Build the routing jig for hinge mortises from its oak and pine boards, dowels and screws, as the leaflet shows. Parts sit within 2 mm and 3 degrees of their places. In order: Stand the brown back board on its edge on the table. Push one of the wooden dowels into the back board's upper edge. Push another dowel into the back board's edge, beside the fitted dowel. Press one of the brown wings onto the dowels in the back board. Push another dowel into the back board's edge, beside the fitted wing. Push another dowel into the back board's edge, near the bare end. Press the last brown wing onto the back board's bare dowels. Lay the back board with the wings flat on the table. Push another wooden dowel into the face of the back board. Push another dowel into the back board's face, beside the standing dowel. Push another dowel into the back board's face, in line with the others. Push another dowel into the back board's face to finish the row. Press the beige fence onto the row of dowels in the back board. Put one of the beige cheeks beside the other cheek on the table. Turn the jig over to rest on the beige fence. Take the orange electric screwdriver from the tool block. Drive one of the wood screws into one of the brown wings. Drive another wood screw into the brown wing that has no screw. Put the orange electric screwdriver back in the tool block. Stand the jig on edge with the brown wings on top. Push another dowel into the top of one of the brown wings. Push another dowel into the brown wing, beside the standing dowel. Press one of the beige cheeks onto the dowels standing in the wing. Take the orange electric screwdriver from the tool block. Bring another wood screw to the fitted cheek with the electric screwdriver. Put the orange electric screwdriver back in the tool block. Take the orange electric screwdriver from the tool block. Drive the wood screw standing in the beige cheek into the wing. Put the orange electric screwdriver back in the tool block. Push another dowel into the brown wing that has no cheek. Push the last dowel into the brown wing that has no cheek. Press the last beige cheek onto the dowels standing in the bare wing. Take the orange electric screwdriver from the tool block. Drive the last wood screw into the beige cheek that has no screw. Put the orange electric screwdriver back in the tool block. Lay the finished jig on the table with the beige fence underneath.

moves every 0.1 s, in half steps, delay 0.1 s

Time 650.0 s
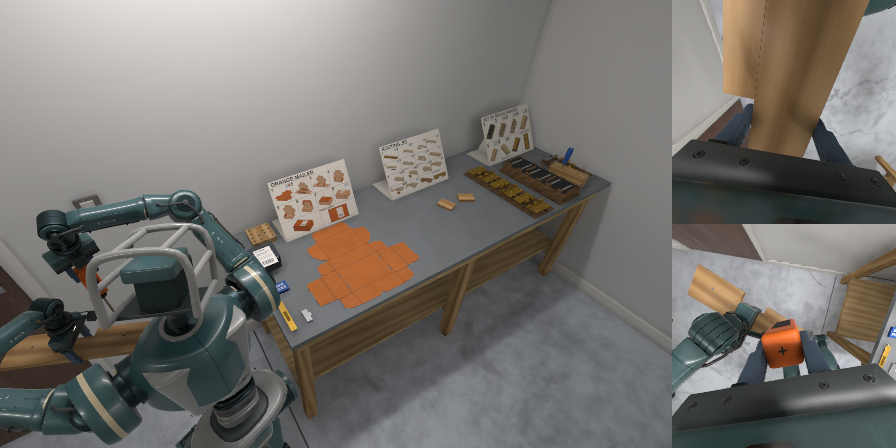C540 R313689433483598513561500579042e389650459 L289757413501600500513500401076e287681339

B555507507
B548507506
B541506505
B532505504
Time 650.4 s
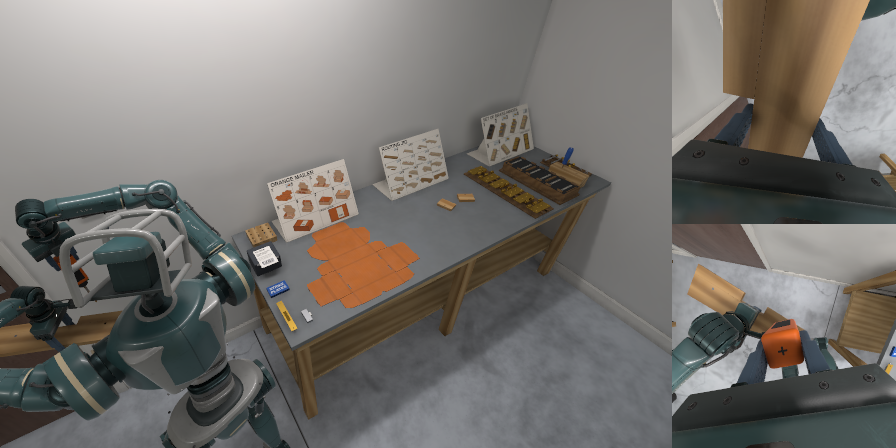C540 R293689444483598513560500580042e368650472 L270757424501600500515500401076e268681350

B523503503
B513502502
hold
hold
